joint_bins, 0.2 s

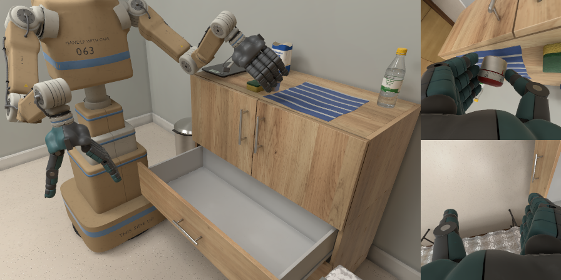R joints 40 23 84 25 -107 -65, 645 -302 459, 21 3 -98, 25 96 9, 156, tips 0 -96 181, 43 93 184, 14 93 184, -14 93 184, -43 93 184. L joints 52 26 85 -6 -100 -29, 743 419 649, 52 47 -71, -81 53 -24, 57, tips 0 45 180, 43 -37 184, 14 -37 184, -14 -37 184, -43 -37 184. Torso joints 394. Camera 1461 -492 1013, -67 56 -49, 65 76 0

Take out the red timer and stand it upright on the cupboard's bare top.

128 128 128 128 128 128 255 128 128 128 128 128 128 128 128 128 128 128 128 128 128 128 121 152 134 153 126 130 69 128 128 128 128 128 128 128 129 128 128 128 128 128 128 128 128
